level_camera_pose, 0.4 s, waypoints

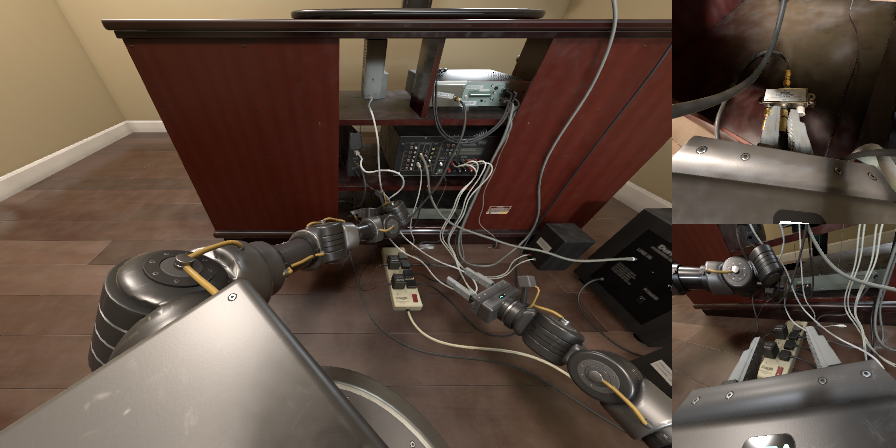R 344 520 368, -43 24 87, 90 0 44, 60. L 114 596 732, -45 58 68, 89 31 33, 12. Head 45 41. Camera 617, 0 66 75, 100 0 0
R586630342457524587590500544060 L528649433455558568589531533012 E500500

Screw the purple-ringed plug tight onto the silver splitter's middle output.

L528649433472561574594502534013 E501500
